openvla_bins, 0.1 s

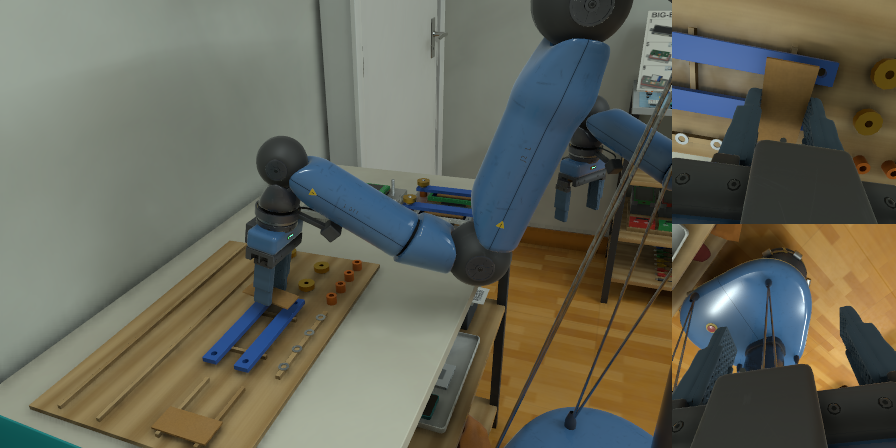R 546 -33 1312, 6 90 44, 86 -27 43, 94. L -106 106 946, -12 88 45, 41 -37 83, 39. Base. Camera 567, -6 -90 -44

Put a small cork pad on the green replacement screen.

128 128 128 128 128 128 255 136 117 149 131 129 128 94 128 128 128
